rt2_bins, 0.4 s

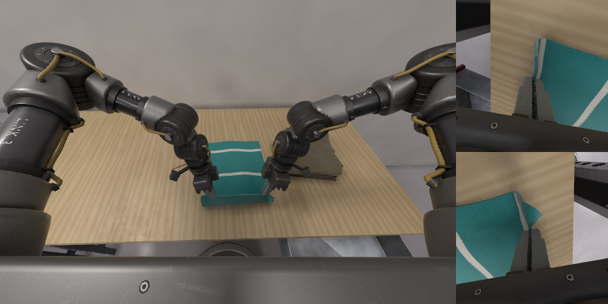R 351 -137 895, -28 20 -94, -96 -4 28, 3. L 344 57 895, -26 -22 -94, 96 3 -27, 3. Base. Head 0 52. Camera 125 0 1418, 62 0 -79, 0 -100 0

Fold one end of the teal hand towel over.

0 161 129 137 126 145 128 255 161 129 137 128 145 128 241 128 128 128 128 128
